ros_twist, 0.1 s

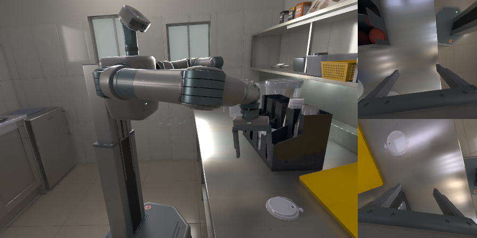R 619 -116 90, 12 -3 -99, -97 23 -12, 110. L 417 421 197, 0 0 -100, -97 -24 0, 128. Base. Camera 543 -890 494, -28 91 -30, 96 27 -6

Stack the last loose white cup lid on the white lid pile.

right_twist: {linear: {x: 0.053, y: -0.119, z: -0.011}, angular: {x: -0.01, y: 0.03, z: -1.47}}
right_gripper: {position: 0.110}
left_twist: {linear: {x: 0.000, y: 0.000, z: 0.000}, angular: {x: 0.00, y: 0.00, z: 0.00}}
left_gripper: {position: 0.128}
cmd_vel: {linear: {x: 0.000, y: 0.000}, angular: {z: 0.00}}
